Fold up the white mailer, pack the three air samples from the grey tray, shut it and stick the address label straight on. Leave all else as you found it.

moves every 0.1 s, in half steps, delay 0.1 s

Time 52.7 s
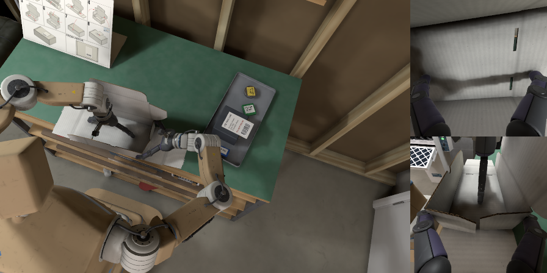C568 R468794362414546521524500597126t500416639i500583639e532743294 L432803374504600499405504531126t500593634i500407635e383712362

Rt500512506i500477509 L452384484487494464500t500487509i500512508
Rt500514506i500476508 L439378474482498449500t500488508i500515509
R495504491500502498500i500475508 L430382467481500441500t500489505i500515506e290496505
R489504474500510498500i500476508 L430398467481500443500t500490502i500514503e305508479
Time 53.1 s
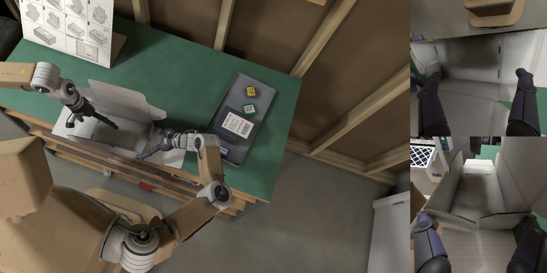C568 R467794362414547521524500597126t500416639i500582640e531743294 L422779370534594491410535527126t500578645i500422645e350704371

R487504460500516498500t500513506i500477508 L439416472482502451500t500493501i500511501
R494504469 L466452483489502472500t500496500i500512500
L487480492495502489500t500497500i500512500
L500496498t500491500i500512500
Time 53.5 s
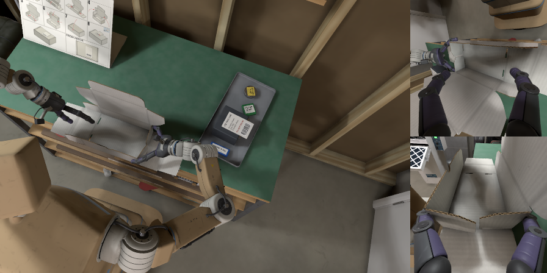C568 R465794358417548528532500595126t500416639i500582640e535747285 L412765365558580484424560523116t500569646i500436647e318706365

Rt500513506i500478508 Lt500490500i500512500
Lt500490500i500512500
Lt500492500i500512500
Lt500493500i500512500
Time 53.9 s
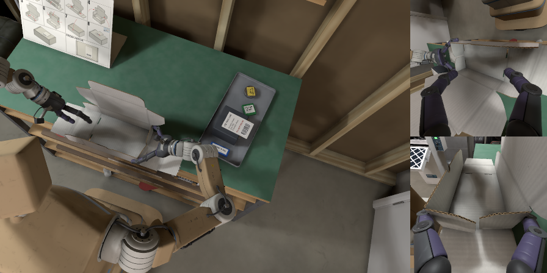C568 R465794358416547528532500595126t500415639i500582640e535747285 L412764365559579483424561523090t500558646i500451647e318706365

Lt500492500i500512500
Lt500491500i500505500
Lt500491500i500505500
Lt500491500
